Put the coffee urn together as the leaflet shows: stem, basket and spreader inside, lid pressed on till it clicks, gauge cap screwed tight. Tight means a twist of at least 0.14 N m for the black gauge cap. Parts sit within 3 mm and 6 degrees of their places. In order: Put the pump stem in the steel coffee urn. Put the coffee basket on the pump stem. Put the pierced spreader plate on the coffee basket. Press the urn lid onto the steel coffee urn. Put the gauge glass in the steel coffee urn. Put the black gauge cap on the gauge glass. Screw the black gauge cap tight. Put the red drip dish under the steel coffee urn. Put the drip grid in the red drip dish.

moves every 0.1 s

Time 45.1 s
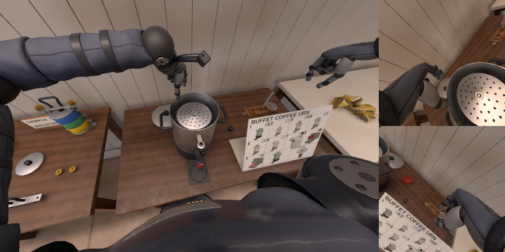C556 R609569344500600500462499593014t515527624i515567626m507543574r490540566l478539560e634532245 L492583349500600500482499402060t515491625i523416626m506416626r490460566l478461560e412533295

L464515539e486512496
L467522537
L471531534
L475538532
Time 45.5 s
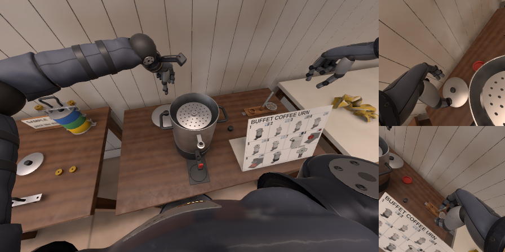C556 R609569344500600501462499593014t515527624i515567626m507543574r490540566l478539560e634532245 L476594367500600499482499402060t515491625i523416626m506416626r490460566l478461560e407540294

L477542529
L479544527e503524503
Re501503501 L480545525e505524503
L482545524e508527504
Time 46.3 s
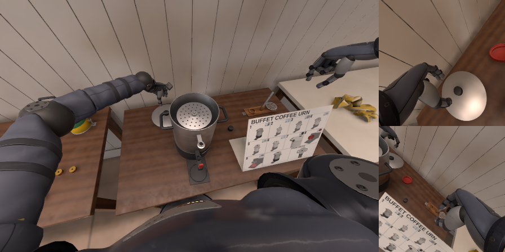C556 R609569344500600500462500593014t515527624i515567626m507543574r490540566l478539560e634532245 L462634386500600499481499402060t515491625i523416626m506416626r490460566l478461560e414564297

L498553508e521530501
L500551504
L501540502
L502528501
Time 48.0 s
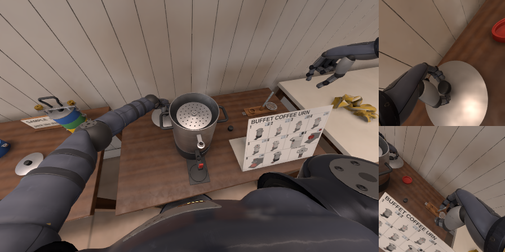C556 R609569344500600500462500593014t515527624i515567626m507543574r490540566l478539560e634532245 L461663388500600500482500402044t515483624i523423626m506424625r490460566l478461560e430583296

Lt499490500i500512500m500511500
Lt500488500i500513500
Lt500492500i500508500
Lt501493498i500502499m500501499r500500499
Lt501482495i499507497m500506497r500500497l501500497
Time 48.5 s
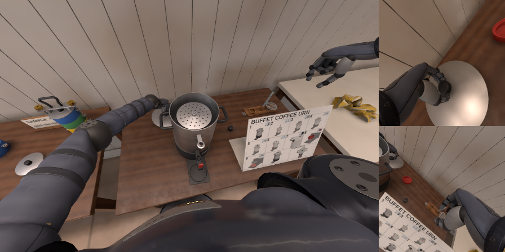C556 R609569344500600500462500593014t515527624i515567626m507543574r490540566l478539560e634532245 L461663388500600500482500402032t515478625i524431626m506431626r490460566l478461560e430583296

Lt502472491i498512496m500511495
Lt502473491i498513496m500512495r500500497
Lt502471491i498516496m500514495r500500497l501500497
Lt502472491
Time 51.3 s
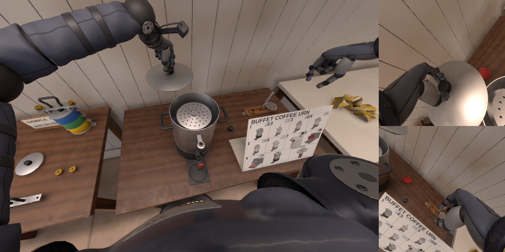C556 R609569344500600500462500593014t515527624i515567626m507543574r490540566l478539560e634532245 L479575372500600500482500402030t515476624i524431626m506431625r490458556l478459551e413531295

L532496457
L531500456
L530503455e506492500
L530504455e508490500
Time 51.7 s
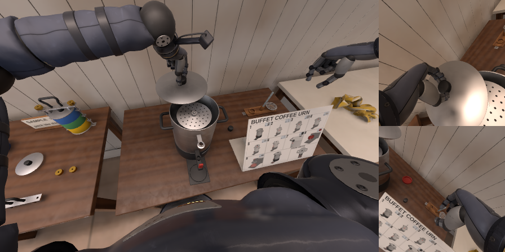C556 R609569344500600500462500593014t515527624i515567626m507543574r490540566l478539560e634532245 L494574351500600500482500402030t515476624i524431626m506431625r490458556l478459551e415527294

L528510458e511493502
L524516463
L516519474
L509518485
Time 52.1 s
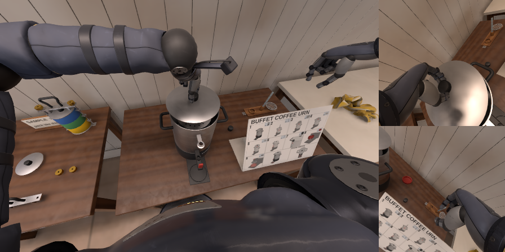C556 R609569344500600500462499593014t515527624i515567626m507543574r490540566l478539560e633532245 L504581336500600500482500402030t515476624i524431626m506431625r490458556l478459551e420526296

L503511494
hold
L500500499
hold
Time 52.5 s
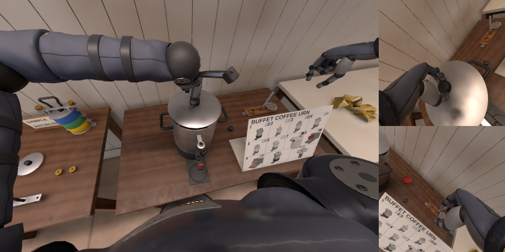C556 R609569344500600500462500593014t515527624i515567626m507543574r490540566l478539560e634532245 L505584335500600500482500402030t515476624i524431626m506431625r490458556l478459551e421528297

L500500499t504472491i498516495r500499500l500499500
L499503499500500499500
L499506499500500498500
L499508499
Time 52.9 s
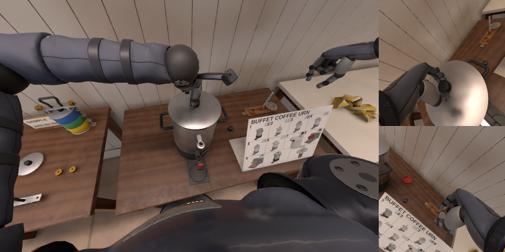C556 R609569344500600500462500593014t515527624i515567626m507543574r490540566l478539560e634532245 L505585334501600500482500402030t516476624i525432626m507432625r490457556l478458551e420529297

L499508500
L500507500
L501506499
L500507499
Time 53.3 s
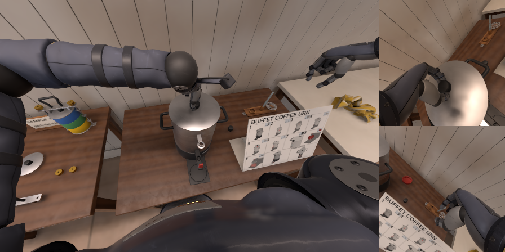C556 R609569344500600501462499593014t515527624i515567626m507543574r490540566l478539560e634532245 L505587335502600500482500402029t516476624i525432626m507432625r490457556l478458551e420531297

L500509499
L500512499
L500513499
L501513499t502472491i497515496
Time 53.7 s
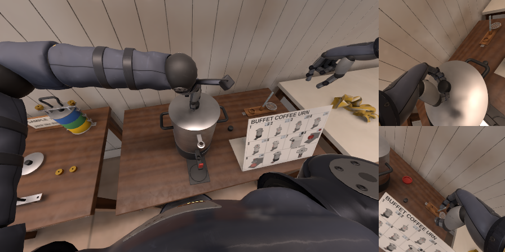C556 R609569344500600501462499593014t515527624i515567626m507543574r490540566l478539560e634532245 L505588335502600501482501402029t515476624i525432625m506432625r490457556l478458551e420531298

L501512499
L500508499
L500504499
L500500499e501496499
L500497499e501494499
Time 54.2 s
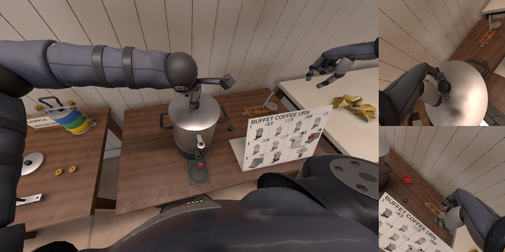C556 R609569344500600500462500593014t515527624i515567626m507543574r490540566l478539560e634532245 L505588334502600500482500402030t515476624i524432626m506432625r490457556l478458551e420530297

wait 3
Lt502478494i499511497m500511497
Lt501492499i499504499m500504499
L500499499t500501500i500499500m500499500
Lt500502500i500498500m500498500
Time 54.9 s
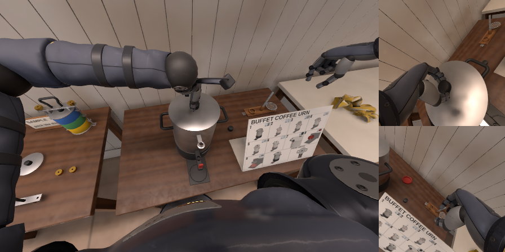C556 R609569344500600500462500593014t515527624i515567626m507543574r490540566l478539560e634532244 L505588334502600500482500402032t515477625i524430626m506430626r490457556l478458551e420530297

Lt500503500i500497500m500497500
Lt500504500i500496500m500496500
Lt500506500i499493500m500493500r500502503l501502502
Lt500504500i500495500m500495500r500503504l500501503
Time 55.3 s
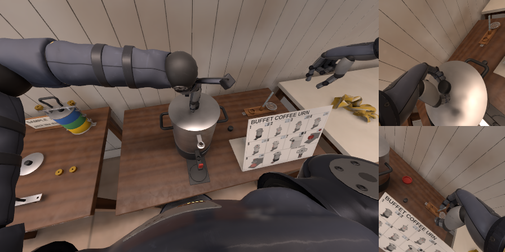C556 R609569344500600500462499593014t515527624i515567626m507543574r490540566l478539560e634532245 L505588334502600500482500402042t515482625i524425626m506425626r490458557l478458551e420530297

Lr500502506l501502505
Lr500501505l500501503
Lr500501503l501502503
L500501500r500500502l501501503
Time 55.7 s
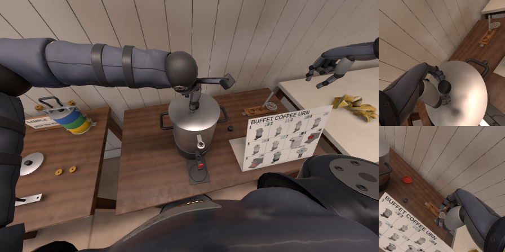C556 R609569344500600500462500593014t515527624i515567626m507543574r490540566l478539560e634532245 L505588334502600500482500402047t515484625i524422626m506422626r490460563l478461556e420530297

Lr500500502
hold
Lr500500502l500500501
hold
hold
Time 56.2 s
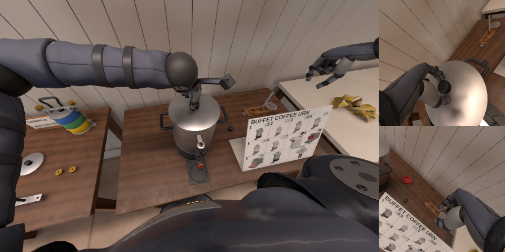C556 R609569344500600500462500593014t515527624i515567626m507543574r490540566l478539560e634532245 L505588334502600500482500402047t515484625i524422626m506422626r490460566l479461559e420530297

L500487499
L498474499
L490464497500499500500
L479462493500497500500
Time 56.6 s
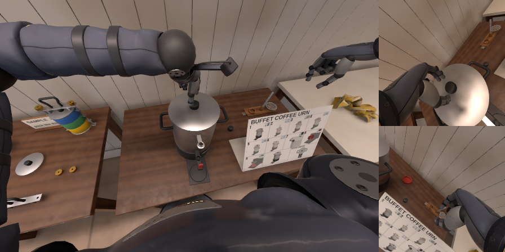C556 R609569344500600500462500593014t515527624i515567626m507543574r490540566l478539560e633532245 L502577333502600500483500401047t515484625i524422626m506422626r490460566l479461559e418526295

L464472488500496500500e470485481
L452486485500495500500e460491476
L445494484500493500500e456497473
L444495483500492501500e456500470
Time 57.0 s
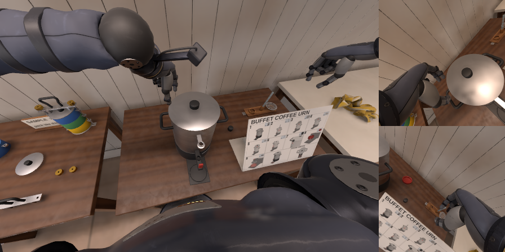C556 R609569344500600500462500593014t515527624i515567626m507543574r490540566l478539560e634532245 L482570327502600501492501400047t515484625i524422626m506422626r490460566l479461559e403522286

L446496483499493501500e458502467
L447497483499493501500e459504464
L446498483499492501500e461507462
L445499483500492501500e463509458
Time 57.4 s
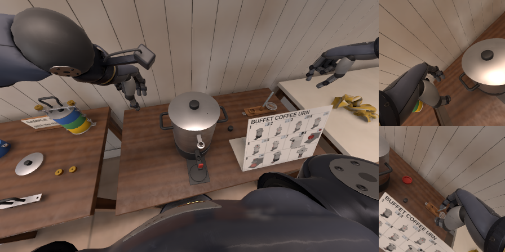C556 R609569344500600500462499593014t515527624i515567626m507543574r490540566l478539560e634532245 L459569320501600500503500400047t515484625i524422626m506422626r490460566l479461559e385523270

L445499483500492501500e465511455
L446498483499492501500e468513453
L448498483499493500500e473514451
L451498484499494500500
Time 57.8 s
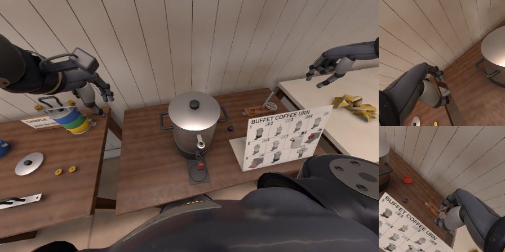C556 R609569344500600500462500593014t515527624i515567626m507543574r490540566l478539560e634532245 L437568313501600500514500401047t515484625i524422626m506422626r490460566l479461559e371529250

L460498488500495501500
L472499491500497501500
L486500496
hold
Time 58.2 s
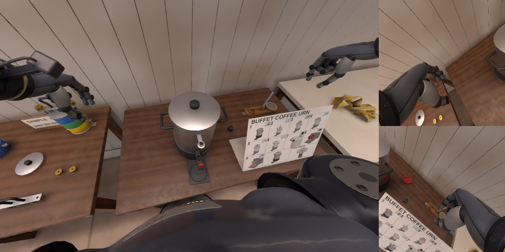C556 R609569344500600500462499593014t515527624i515567626m507543574r490540566l478539560e634532245 L427568310501600500517500401047t515484625i524422626m506422626r490460566l479461559e366534237

L500500501
hold
hold
B500500504
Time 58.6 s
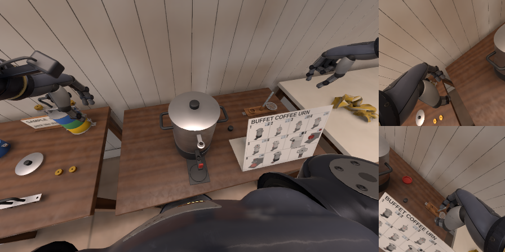C556 R609569344500600500462500593014t515527624i515567626m507543574r490540566l478539560e634532245 L427568310500600500517500401047t515484625i524422626m506422626r490460566l479461559e366534237

B500500510
B500500519
B500500526
R498500500 L499500499500499500500 B500500533
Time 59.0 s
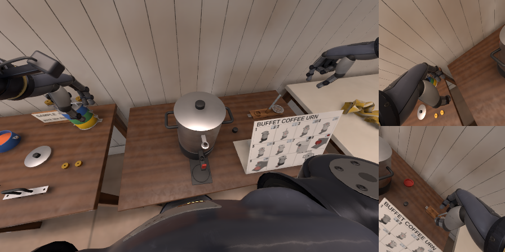C556 R609569344500600500462499593014t515527624i515567626m507543574r490540566l478539560e634532243 L427568310500600500517500402047t515484625i524422626m506422626r490460566l479461559e366534239

B500500540
B500500547
R500499501 B500500553
B500500559
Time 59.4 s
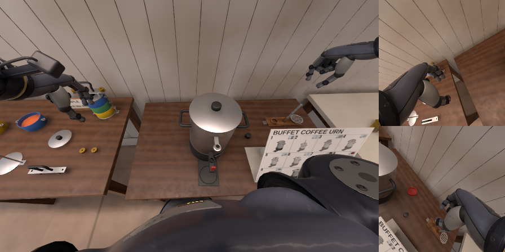C556 R609569344500600500462499593014t515527624i515567626m507543574r490540566l478539560e634532242 L426568309500600500518500402047t515484625i524422626m506422626r490460566l479461559e367533240

R499500500 L499500500 B500500564
B500500569
R499500500 L499500499 B500500573
B500500577
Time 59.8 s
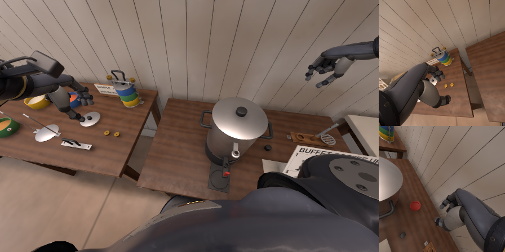C556 R609569344500600500462500593014t515527624i515567626m507543574r490540566l478539560e634532241 L426568309500600500518500402047t515484625i524422626m506422626r490460566l479461559e367534241

B500500580
B500500583
B500500585
B500500586
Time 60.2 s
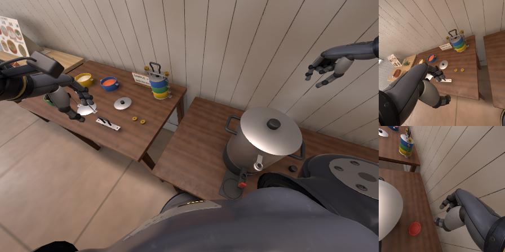C556 R609569344500600500462500593014t515527624i515567626m507543574r490540566l478539560e634532245 L426568309500600500518500402047t515484625i524422626m506422626r490460566l479461559e366534237

B500500586
B500500585
B500500585
B500500583
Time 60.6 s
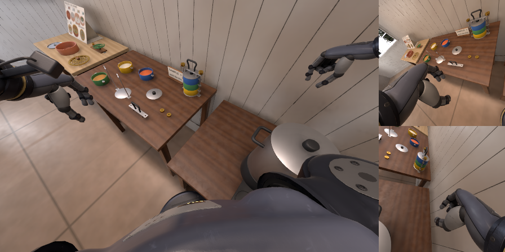C556 R609569344500600500462500593014t515527624i515567626m507543574r490540566l478539560e635532241 L426568309500600500518500402047t515484625i524422626m506422626r490460566l479461559e367534241

B500500581
B500500577
B500500574
B500500570
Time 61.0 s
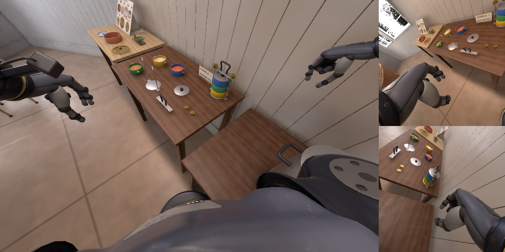C556 R609569344500600500462500593014t515527624i515567626m507543574r490540566l478539560e634532245 L426568309500600500518500402047t515484625i524422626m506422626r490460566l479461559e366534237

B500500565
B500500560
B500500554
B500500547
